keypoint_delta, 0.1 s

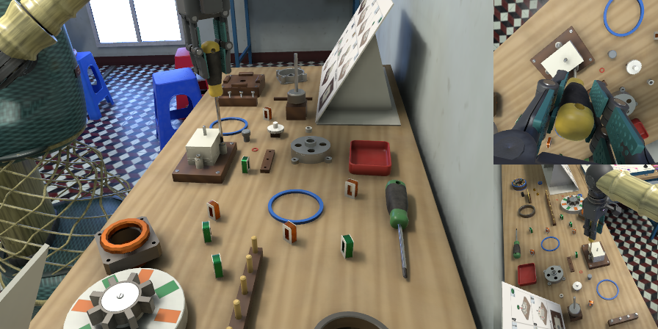R -83 216 741, 1 100 -2, 90 0 44, 30. Camera 423, -4 51 86, 100 8 0

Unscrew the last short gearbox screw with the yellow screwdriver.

R499500497520501493478501515
